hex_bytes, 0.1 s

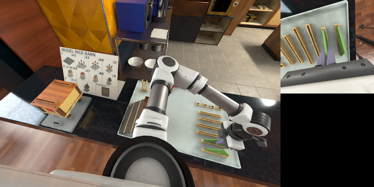R 395 581 149, 0 100 0, -25 0 -97, 5. Base. Head 8 52. Camera 649, 0 79 61, 100 0 0

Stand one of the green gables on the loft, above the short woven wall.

7C97F474C800800800FF7800800800800800
